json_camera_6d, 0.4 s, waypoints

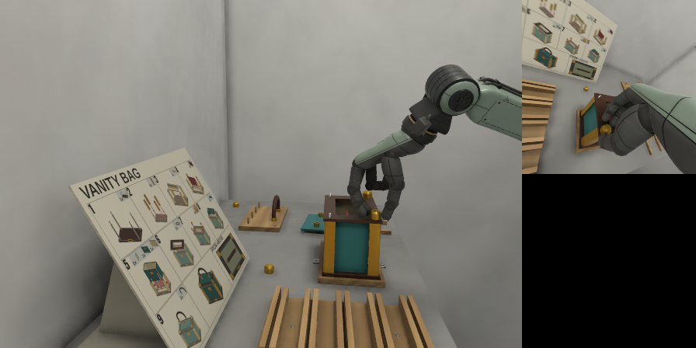R 228 70 800, 1 98 18, -73 -11 67, 27, tips 19 33 149, 31 79 150, 8 79 150, -13 48 80. Base. Camera 373, -1 -98 -18
{"arm": {"position": [0.228, 0.070, 0.800], "rotation": [-0.681, 0.137, -0.719, -0.732, -0.112, 0.672], "gripper": 0.027, "thumb": [0.019, 0.033, 0.149], "index": [0.031, 0.079, 0.150], "middle": [0.008, 0.079, 0.150], "ring": [-0.013, 0.048, 0.080]}, "base": [0.000, 0.000, 0.000]}

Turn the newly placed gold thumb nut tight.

{"arm": {"position": [0.227, 0.071, 0.801], "rotation": [-0.195, 0.174, -0.965, -0.981, -0.020, 0.195], "gripper": 0.028, "thumb": [0.019, 0.032, 0.148], "index": [0.031, 0.079, 0.150], "middle": [0.008, 0.079, 0.150], "ring": [-0.013, 0.049, 0.080]}, "base": [0.000, 0.000, 0.000]}
